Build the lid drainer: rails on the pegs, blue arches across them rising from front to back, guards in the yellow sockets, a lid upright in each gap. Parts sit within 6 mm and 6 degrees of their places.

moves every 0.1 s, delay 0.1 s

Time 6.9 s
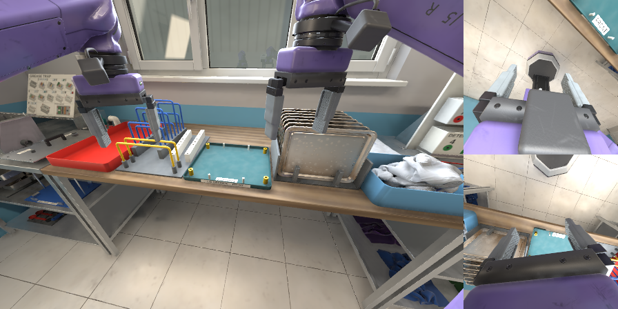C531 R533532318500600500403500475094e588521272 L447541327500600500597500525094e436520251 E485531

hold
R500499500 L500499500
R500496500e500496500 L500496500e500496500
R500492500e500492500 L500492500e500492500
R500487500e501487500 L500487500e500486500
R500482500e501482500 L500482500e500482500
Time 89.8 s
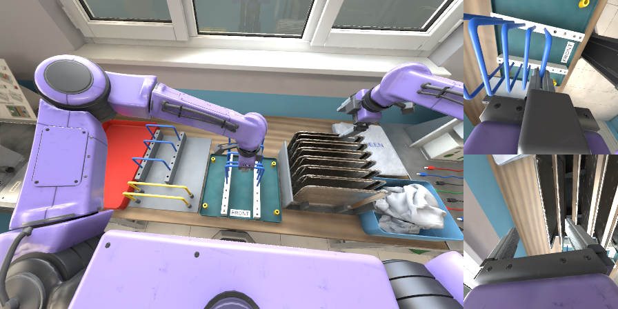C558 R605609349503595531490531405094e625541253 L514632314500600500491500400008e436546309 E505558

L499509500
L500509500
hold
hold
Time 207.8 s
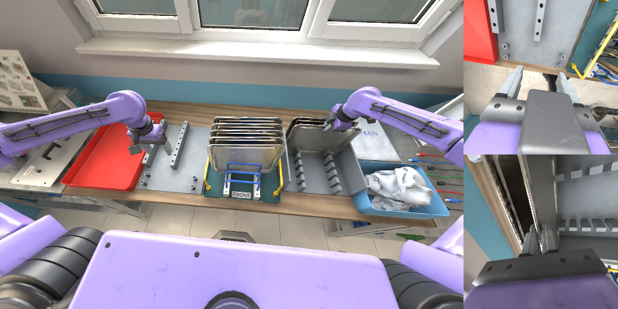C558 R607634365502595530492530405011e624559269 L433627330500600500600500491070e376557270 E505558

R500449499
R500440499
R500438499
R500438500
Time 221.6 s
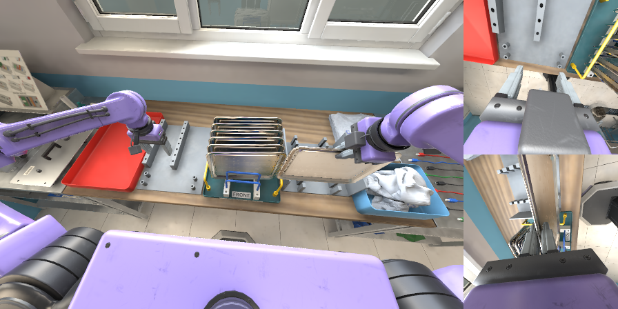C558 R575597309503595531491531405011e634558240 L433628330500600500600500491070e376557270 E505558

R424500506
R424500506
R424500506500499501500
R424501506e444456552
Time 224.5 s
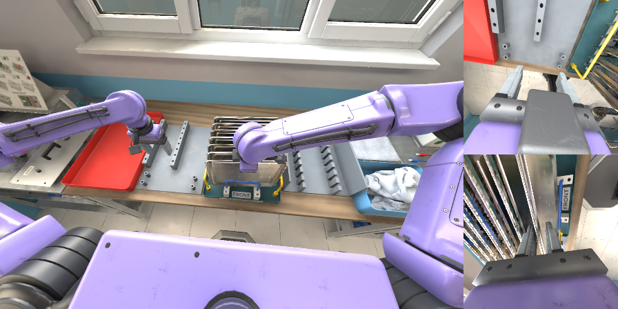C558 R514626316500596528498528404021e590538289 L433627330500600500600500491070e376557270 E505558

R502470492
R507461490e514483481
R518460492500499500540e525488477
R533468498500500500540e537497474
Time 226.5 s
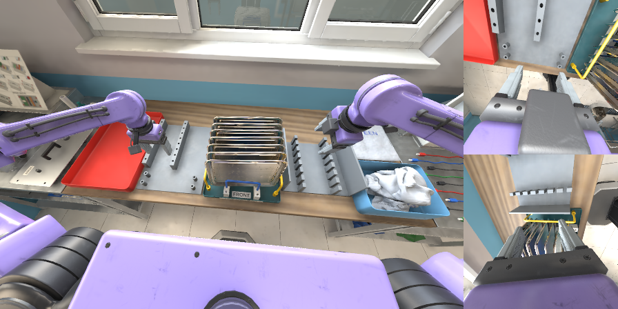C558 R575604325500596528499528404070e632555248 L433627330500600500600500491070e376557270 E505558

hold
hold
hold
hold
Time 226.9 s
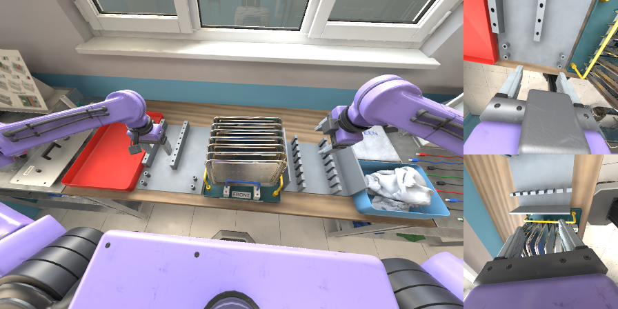C558 R575604325500596528499528404070e632555248 L433627330500600500600500491070e376557270 E505558

hold
hold
hold
hold
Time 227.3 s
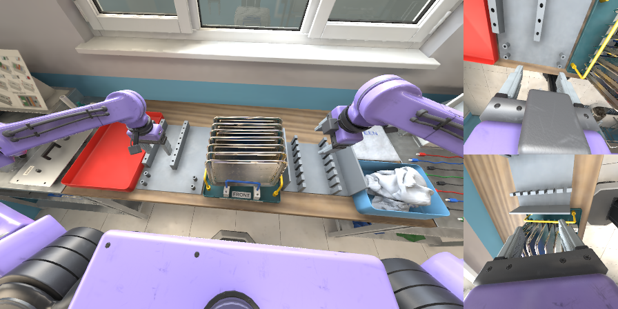C558 R575604325500596528499528404070e632555248 L433627330500600500600500491070e376557270 E505558

done
